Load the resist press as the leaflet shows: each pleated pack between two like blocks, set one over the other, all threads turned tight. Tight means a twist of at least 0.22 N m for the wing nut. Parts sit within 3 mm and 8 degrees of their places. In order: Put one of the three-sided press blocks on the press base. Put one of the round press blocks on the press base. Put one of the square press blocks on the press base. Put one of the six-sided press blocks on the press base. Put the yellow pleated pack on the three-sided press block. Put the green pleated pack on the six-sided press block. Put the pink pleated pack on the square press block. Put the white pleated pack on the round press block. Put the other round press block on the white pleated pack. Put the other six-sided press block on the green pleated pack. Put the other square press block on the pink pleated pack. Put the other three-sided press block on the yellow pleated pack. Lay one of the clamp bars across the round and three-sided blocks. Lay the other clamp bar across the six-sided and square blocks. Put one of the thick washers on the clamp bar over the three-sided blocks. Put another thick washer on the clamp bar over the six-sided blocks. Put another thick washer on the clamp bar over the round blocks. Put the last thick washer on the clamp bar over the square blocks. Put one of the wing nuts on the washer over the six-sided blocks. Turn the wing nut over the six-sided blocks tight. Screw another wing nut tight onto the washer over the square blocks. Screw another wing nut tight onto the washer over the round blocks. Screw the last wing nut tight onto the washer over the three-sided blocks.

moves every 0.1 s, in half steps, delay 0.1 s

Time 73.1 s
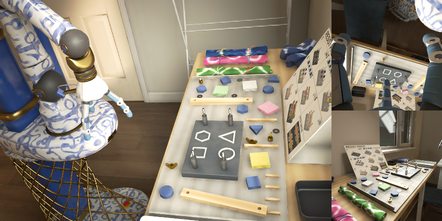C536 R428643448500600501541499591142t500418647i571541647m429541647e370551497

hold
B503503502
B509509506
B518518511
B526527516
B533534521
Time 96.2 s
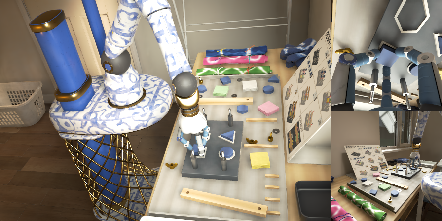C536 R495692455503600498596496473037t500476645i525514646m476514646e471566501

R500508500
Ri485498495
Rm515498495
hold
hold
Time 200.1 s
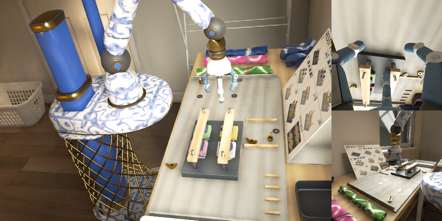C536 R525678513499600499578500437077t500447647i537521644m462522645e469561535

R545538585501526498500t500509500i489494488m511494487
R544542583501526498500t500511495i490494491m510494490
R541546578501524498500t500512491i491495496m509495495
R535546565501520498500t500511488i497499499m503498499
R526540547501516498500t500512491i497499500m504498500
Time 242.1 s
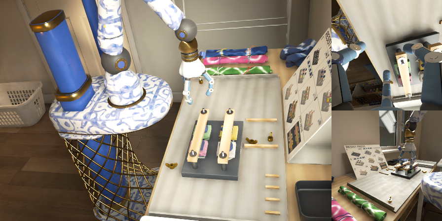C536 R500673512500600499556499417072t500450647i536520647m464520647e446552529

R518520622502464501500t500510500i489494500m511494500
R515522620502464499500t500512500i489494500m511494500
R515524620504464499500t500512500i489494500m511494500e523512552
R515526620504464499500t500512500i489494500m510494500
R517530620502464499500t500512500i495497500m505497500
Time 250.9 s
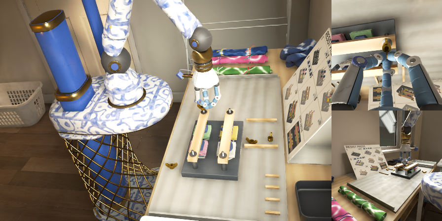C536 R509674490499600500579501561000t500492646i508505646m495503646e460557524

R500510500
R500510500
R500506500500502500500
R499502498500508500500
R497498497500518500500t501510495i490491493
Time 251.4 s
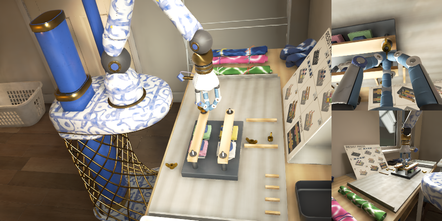C536 R509677490499600500581501559000t500492646i508505646m495503646e462557523

R495500495500536500500
R493500491500552500500t501510495i489490492m507495496
R491500492500560500500t501510494i488489491m508494495
R490500493500564500500t501510494
R490500494500564500500t501510494
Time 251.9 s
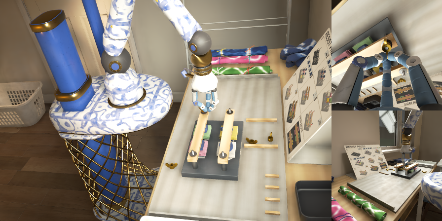C536 R508677488499600500599501516000t500493646i508505646m495504646e463558524

R491500496500560500500t501510494
R491498498500538500500
hold
R498500501
hold
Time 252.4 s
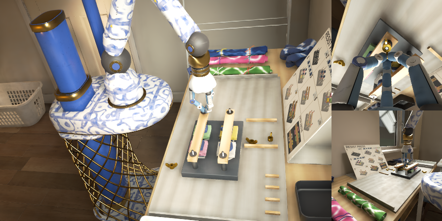C536 R507677487499600501599501486000t500493646i508505646m495503646e463558525

Rt501508496i491491494m506496497
Rt500503499i497497498m502499499
Rt500499500i501500500m499500500
Rt500499500i501500500m499501500
Rt500498500i501500500m498501500
Rt500498500i502501500m498501500
Rt500494500i505502500m493503500
Rt500488500i512506500m488506500
Rt500484500i515508500m485508500
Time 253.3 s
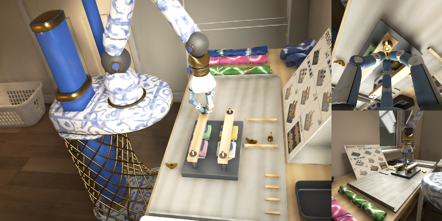C536 R506677487499600501599501487014t500485646i514508646m488507646e463558525

Rt500484500i514508500m485509500
Ri509505500
Rt500494500
hold
hold
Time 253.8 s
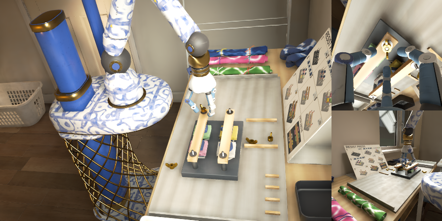C536 R507677487499600501599501487048t500468646i528516646m473516646e463558525

hold
R500500500
R501502502
R502502506
R503500510499500498500
R505500519
R506500527
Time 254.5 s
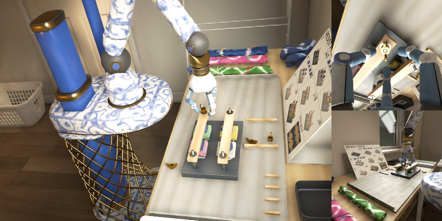C536 R507677489500600500599500487048t500468646i528516646m473516646e462557526

R513500532
R521500529
R535500519
R544500508t500501500
R542500486e535516507
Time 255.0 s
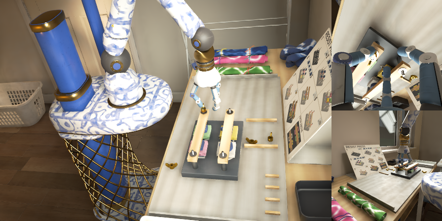C536 R514677495500600500599500487050t500465647i528516646m473516646e465559528

R529500463t500504500
R507500452499498498500
R485500454t500505499
R463500471
R452500491500498500500
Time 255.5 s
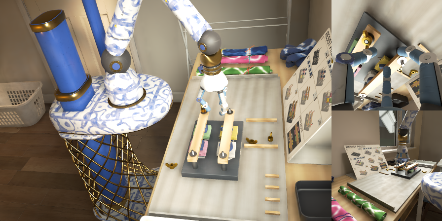C536 R514677486500600500599500488045t500472646i528516646m473516646e468560526

R455500517t500497501
R469502536
R492502546t500494501
R515500546t500495501
R536500531500498500500t500496501
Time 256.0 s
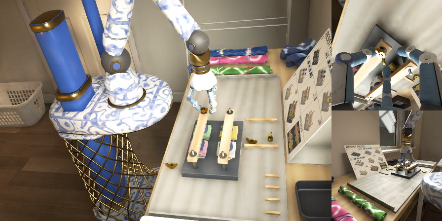C536 R509677494500600500599500489048t500467647i528516646m473516646e462557528

R549500511
R546500485t500501500
R531500464500500500500t500503499
R507500452t500505499
R485500454500498500500t500505499
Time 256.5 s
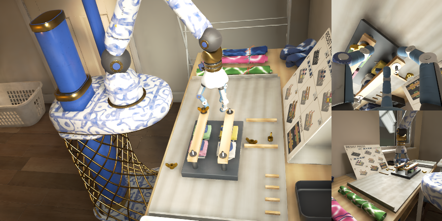C536 R518677490500600500599500490049t500466647i528516646m473516646e470561527

R464500469t500504499
R453500488t500501500
R454500515
R466500535500498500500t500497501
R490500546t500495501
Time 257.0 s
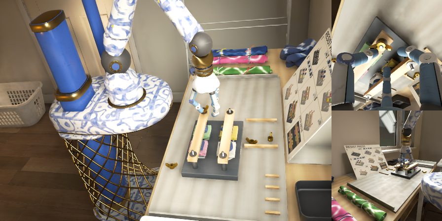C536 R508677489500600500600500491045t500472646i528516646m473516646e463558526

R516500548t500495501
R536502531500498500500t500496501
R547500512
R544500486e537516506
R534500465
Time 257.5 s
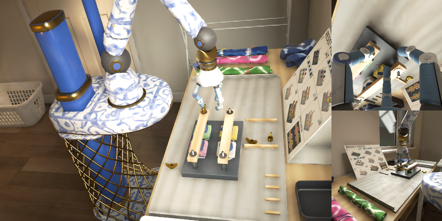C536 R516678495500600500600500492051t500464648i528516646m473516646e467560529

R510500454t500504499
R486500452t500505499
R464500467500498500500t500504499
R453500488
R456500514
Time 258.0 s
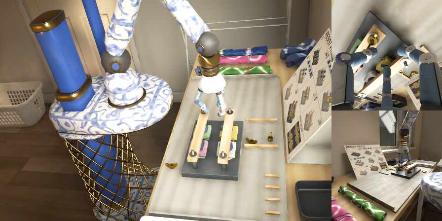C536 R512678486500600500600500493045t500472646i528516646m473516646e467559525

R466502535500498500500t500497501
R488502547t500496501
R513500546t500495501
R535500534500498500500t500497501
R547500514
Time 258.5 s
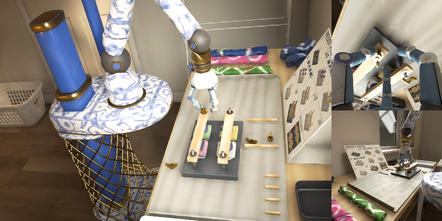C536 R511678496500600500600500494049t500466647i528516646m473516646e463558528

R544500487
R534500465500500500500
R512500453t500504499
R489500453t500505499
R465500466499498498500
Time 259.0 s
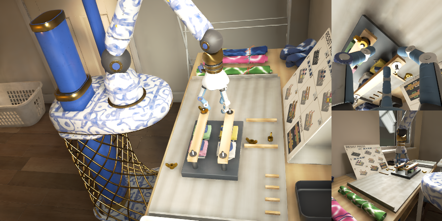C536 R517678488500600500600500495047t500469647i528516646m473516646e470561526

R452500485t500501500
R458500506t500498500
R472502520
R486500516t500496501
Rt500495501
